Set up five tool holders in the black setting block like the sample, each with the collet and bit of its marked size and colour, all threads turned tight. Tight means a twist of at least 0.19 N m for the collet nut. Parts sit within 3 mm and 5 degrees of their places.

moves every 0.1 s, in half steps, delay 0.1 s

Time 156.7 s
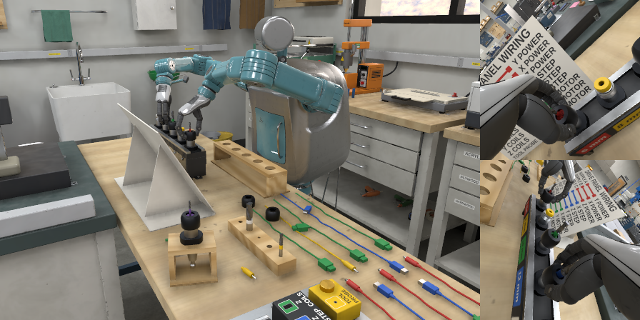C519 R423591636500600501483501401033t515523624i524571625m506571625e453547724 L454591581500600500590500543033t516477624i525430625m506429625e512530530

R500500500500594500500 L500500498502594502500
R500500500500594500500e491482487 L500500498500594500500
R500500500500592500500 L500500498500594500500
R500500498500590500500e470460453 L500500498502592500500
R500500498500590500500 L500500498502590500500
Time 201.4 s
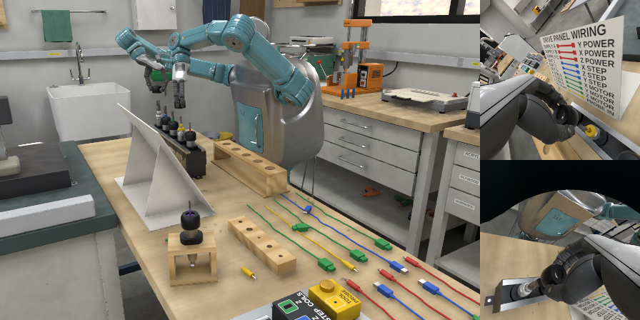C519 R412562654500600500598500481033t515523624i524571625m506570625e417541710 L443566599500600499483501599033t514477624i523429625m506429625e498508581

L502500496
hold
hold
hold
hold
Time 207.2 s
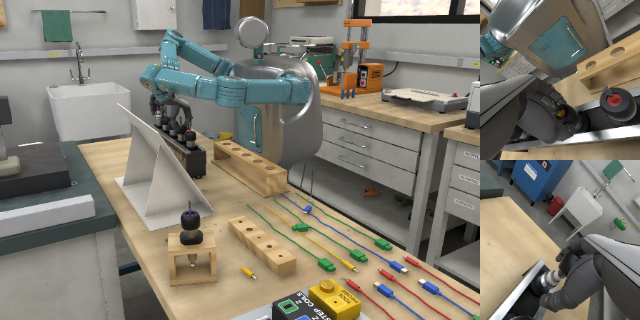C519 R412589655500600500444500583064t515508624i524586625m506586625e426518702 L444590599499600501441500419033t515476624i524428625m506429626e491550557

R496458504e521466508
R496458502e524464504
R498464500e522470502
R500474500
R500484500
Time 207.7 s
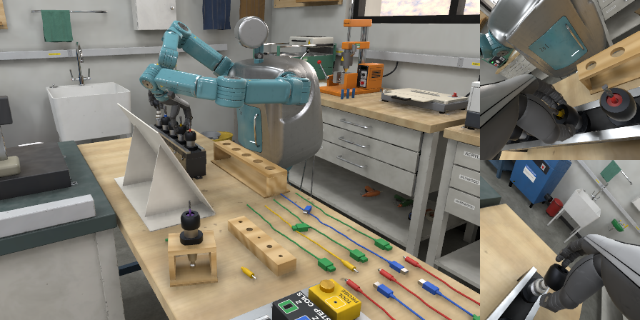C519 R412579655500600500444500583064t515508624i524586625m506586625e430511703 L444590599500600500441500419033t515476624i524428625m506429626e491550557

hold
hold
hold
hold
R498500502491496491500t500502500i500498500m500498500
R496500502481492484500t500505500i500497500
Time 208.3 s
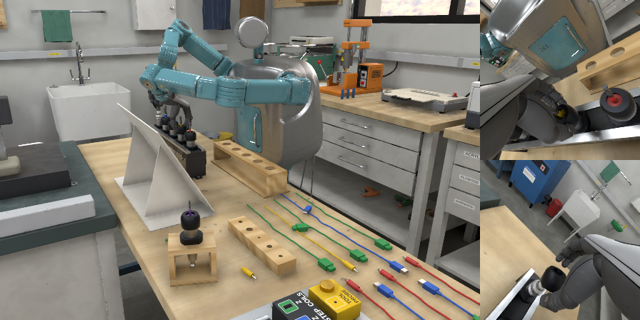C519 R412577655500600500444500583064t515508624i524586625m506586625e431510703 L444590599500600500441500419033t515476624i524428625m506429626e491550557

R496502504476490480500t500503500
R496502504476490478500t500504500i500498500m500499500
R496502504476490478500t501508500i500495500m500496500
R496502504478490480500t500501500i500499500m500499500
R496502504478490478500t500504500i500497500m500497500
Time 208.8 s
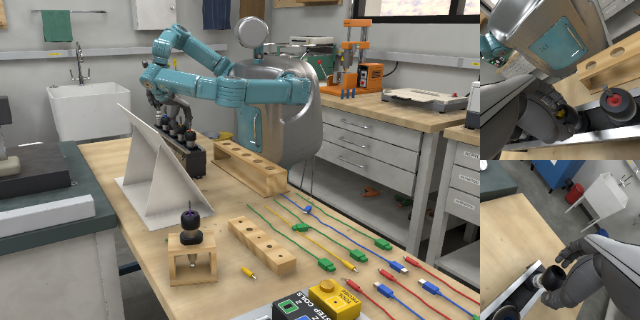C519 R411577655518596481440526576055t515513624i524582625m506584625e428515716 L444590599500600500441500419033t515476624i524428625m506429626e491550557

R496502502478490478500t500498500i500499500m500498500
R496504502478490478500t500499500
R496504502480490478500t500499500i500499500m500498500
R496502502480490476500t500503500i500499500m500499500e495522528
R496502502480490478500t500507500i500497500m500498500
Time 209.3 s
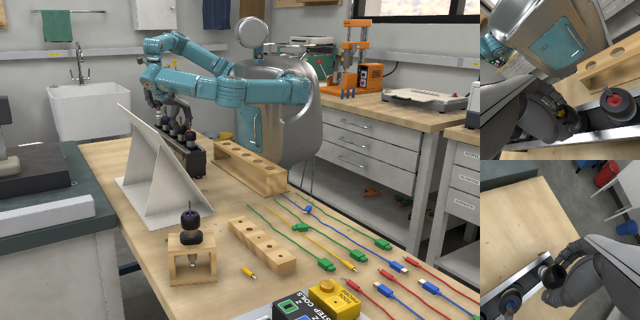C519 R411577655539585466441552562051t515514624i524580625m506580625e425523726 L444590599500600500441500419033t515476624i524428625m506429626e491550557

R496502502487494485500t500501500i500499500m500499500
hold
hold
hold
Rt500505500i500495500m500495500
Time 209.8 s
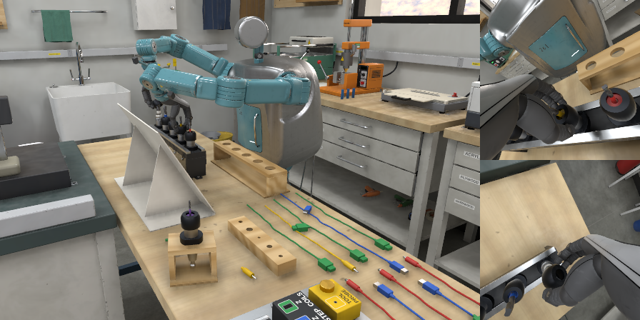C519 R411577655550577460445564554048t515516624i524578625m506579625e425526730 L444590599500600500441500419033t515476624i524428625m506429626e491550557

Rt500511500i500489500m500489500
Rt500501500i500498500m500498500
Rt500506499i500498500m500498499
Rt501515497i499495499m500495498
Rt502525493i499489497m500489496
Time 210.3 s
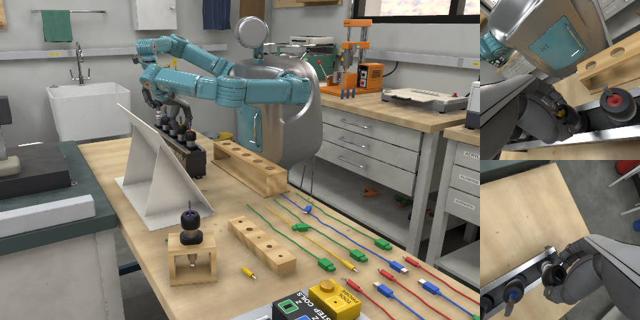C519 R411577655550577460445564554037t515522624i524573625m506574625e425526730 L444590599500600500441500419033t515476624i524428625m506429626e491550557

Ri499489498m500489497 Lt501476493i499513497m500511496
Rt502523493i498487497m500486496
hold
Ri498487497
hold
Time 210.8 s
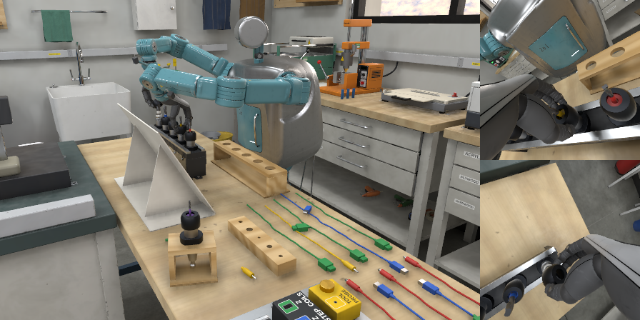C519 R411577655550577460445564554033t515524624i524572625m506572625e425526730 L444590599500600500441500419033t515476624i524429625m507429625e491550557

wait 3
R502496498509500513500
R504492496520500524500
R505490494523500530500
R505490494523500530500
R505492494523500528500
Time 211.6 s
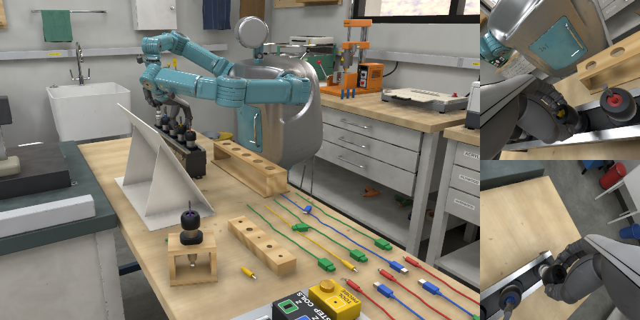C519 R411576655538587470437549561033t515524624i524572625m506572625e426521725 L444590599500600500441500419033t515476624i524429625m507429625e491550557

R507492495523500528500
R507494495523500530500e519464454
R509494495523500530500
R507496495523500528500
R505498494521492528500
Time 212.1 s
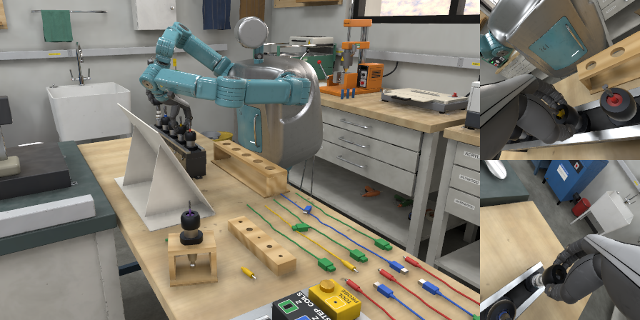C519 R412575654513599490428516568033t515524624i524572625m506572625e430512714 L444590599500600500441500419033t515476624i524429625m507429625e491550557

R504500496512458517500
R502500500503422506500e501502554
R500500504500404500500
R502500502500400500500
R502500500500400500500e496544602
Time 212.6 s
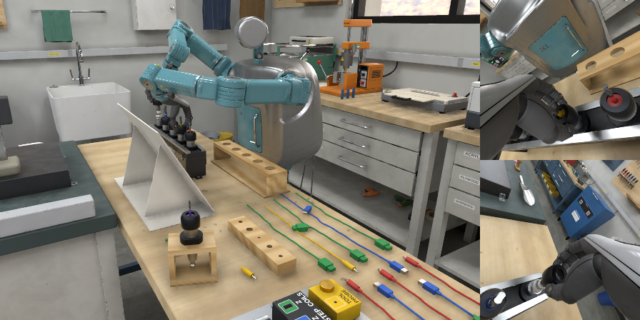C519 R413575654500600500404500527033t516524624i524571625m507572625e431511718 L444590599500600500441500419033t515476624i524429625m507429625e491550557

R500500502500400498500 Lt502476493
R500498502500400498500
R500500502498400498500e504564583
R500500502498398500500
R500500502500400500500
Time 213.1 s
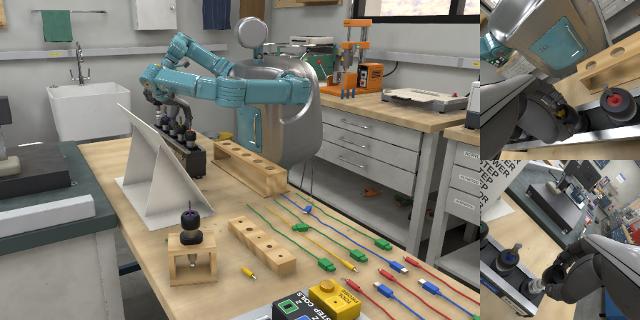C519 R413575654500600501426500432033t516524624i524571625m507572625e431529746 L444590599500600500441500419033t515476624i524429625m507429625e491550557

R498500502500402498500
R496500500500402498500
R496500500498402498500e483518484
R498500500500400500500
R498498500500398500500
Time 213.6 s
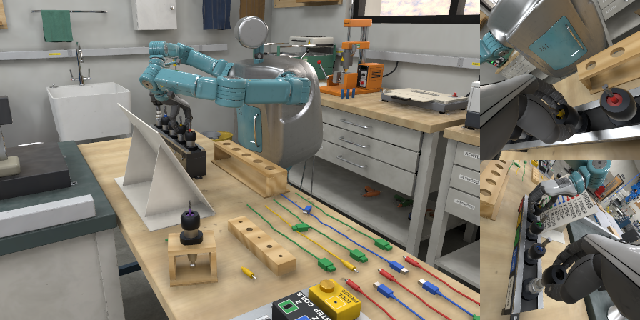C519 R413575655500600500508500400033t516524624i524571625m507572625e427537745 L444590599500600500441500419033t515476624i524429625m507429625e491550557

R498500500500398500500
R498500500500398500500e467506426
R500500500500398500500 Lt503476493i498514497
R500500500502398500500e477496409
R498502498502404500500
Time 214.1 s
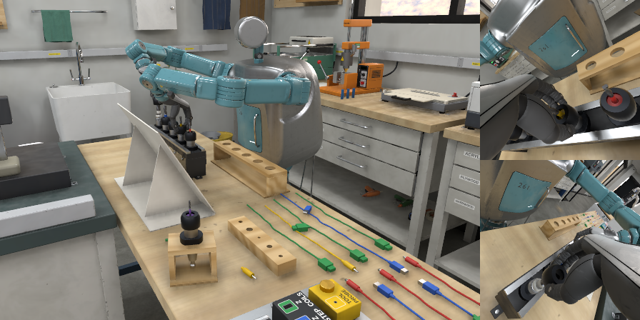C519 R412575655500600499579500439033t516524624i524571625m507572625e420539730 L444590599500600500441500419033t515476624i524429625m507429625e491550557

R498500498502436500500
hold
hold
R500500502502500502500
hold
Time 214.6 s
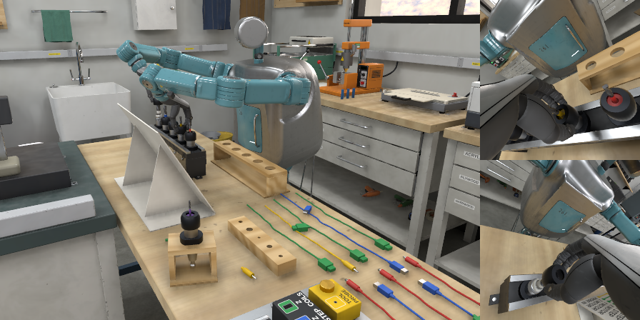C519 R412575655500600500598500481033t516524624i524571625m507572625e417538717 L444590599500600500441500419033t515477624i524429626m507429625e491550557

R500504500
R500506500502498500500t501523493i499488497
R500508500
R500508500
R500506500
